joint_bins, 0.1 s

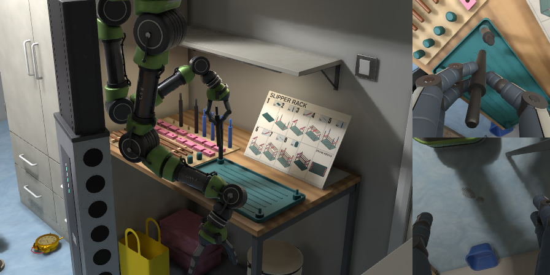R joints 53 -20 97 -31 -102 -52, 153 -407 -21, 0 0 -100, 100 0 0, 126, tips 0 -75 146, 12 74 147, -12 74 147. L joints -7 -5 124 17 -81 158, 462 139 216, 1 -2 -100, 85 -53 2, 8, tips 0 12 145, 12 -13 147, -12 -12 146. Torso joints 739. Base. Camera -502 -1652 1007, 42 82 -39, 89 -45 0

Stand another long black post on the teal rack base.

128 128 128 128 128 128 255 128 128 128 128 128 128 128 128 128 117 134 120 125 131 131 0 128 128 128 128 128 128 128 128 128 128 128 128 128
